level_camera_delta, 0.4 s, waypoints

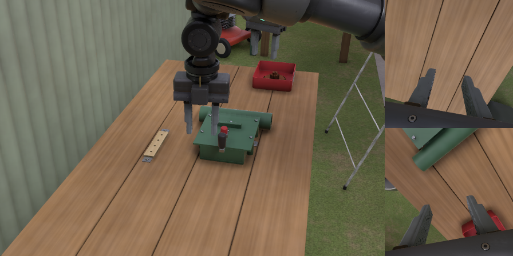R 211 509 1360, 0 100 0, -78 0 62, 54. L 15 500 884, 0 100 0, 99 0 -13, 42. Base. Camera 721, -1 49 87, 100 1 0

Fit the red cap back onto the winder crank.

R500500501499500500500 L498499497499501500500 B500500500
